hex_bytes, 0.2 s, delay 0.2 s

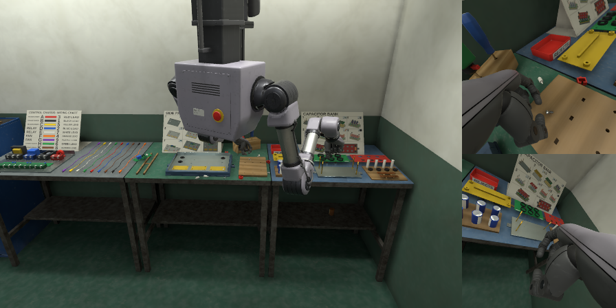R 471 592 1298, 0 100 0, 56 0 83, 11, tips 15 28 108, 22 65 109, 5 43 74, -11 40 66, -27 38 59. L 98 771 1745, 24 93 -26, -52 -10 -85, 7, tips 15 -31 109, 22 -62 110, 5 -44 74, -11 -40 66, -27 -38 59. Base. Camera 1599, 0 40 92, 100 1 0

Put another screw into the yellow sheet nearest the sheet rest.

800800800800800800E368008008008008008008008008008008008008008008008277C48D582581A7D7ECE800800800800800800800800800800800800800800800800800800
